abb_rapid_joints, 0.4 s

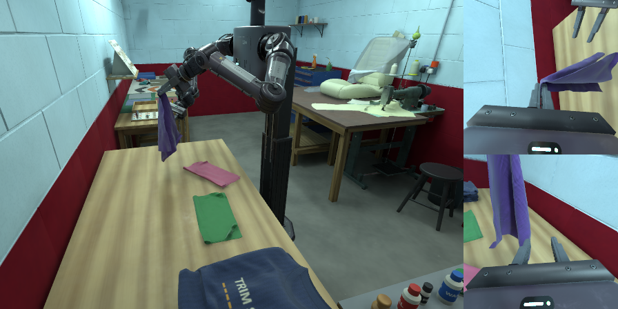R joints 70 57 -122 112 29 -21 51, 526 -97 1058, 76 53 -37, 64 -72 27, 42. L joints 44 43 -37 120 -59 -34 4, 557 54 1243, 66 -51 -55, -49 26 -83, 2. Torso joints 911. Base. Camera 771 1189 1463, -40 -82 -42, -90 44 0
T_ROB_R: MoveAbsJ [70.2,56.6,-122.2,111.9,29.0,-20.8,51.1], vmax, fine, tool0;
T_ROB_R: g_MoveTo 41.6;
T_ROB_L: MoveAbsJ [44.0,43.4,-36.6,119.9,-58.9,-34.2,3.8], vmax, fine, tool0;
T_ROB_L: g_MoveTo 1.9;
Set_torso [910.5];
Set_base [0.0,0.0,0.0];

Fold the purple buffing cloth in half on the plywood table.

T_ROB_R: MoveAbsJ [64.9,62.0,-123.3,112.1,34.7,-10.4,57.0], vmax, fine, tool0;
T_ROB_L: MoveAbsJ [48.5,40.3,-38.5,120.1,-64.2,-36.0,5.7], vmax, fine, tool0;
T_ROB_L: g_MoveTo 0.0;
